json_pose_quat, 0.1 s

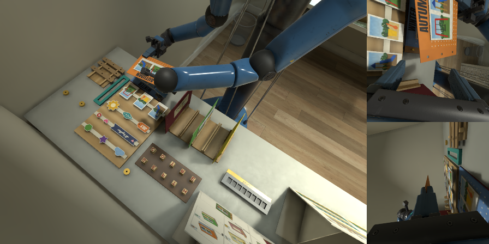R 335 -384 96, 98 19 10, 10 -1 -99, 1. L 405 -154 141, -42 -37 -83, -89 -4 46, 94. Base. Camera 759 201 788, -38 -26 -89, -69 72 8
{"right": {"position": [0.335, -0.384, 0.096], "rotation": [0.565, -0.526, 0.418, -0.479], "gripper": 0.001}, "left": {"position": [0.405, -0.154, 0.141], "rotation": [0.287, 0.721, -0.630, -0.037], "gripper": 0.094}, "base": [0.000, 0.000, 0.000]}

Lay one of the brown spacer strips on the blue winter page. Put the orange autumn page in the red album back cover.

{"right": {"position": [0.314, -0.404, 0.064], "rotation": [0.497, -0.505, 0.481, -0.516], "gripper": 0.000}, "left": {"position": [0.380, -0.165, 0.109], "rotation": [0.177, 0.681, -0.710, 0.034]}}
